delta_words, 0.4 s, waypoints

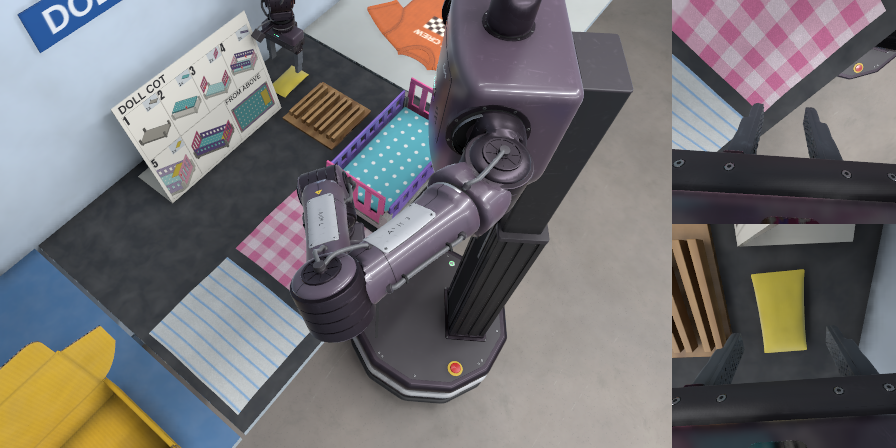R -139 1113 1198, 0 100 0, -81 0 59, 83. L 5 1065 538, 0 100 0, 100 0 7, 40. Base. Camera 1203, 0 86 51, 100 0 0

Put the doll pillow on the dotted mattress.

R right 4 down 73 L right 1 tipaway 0 B500500500
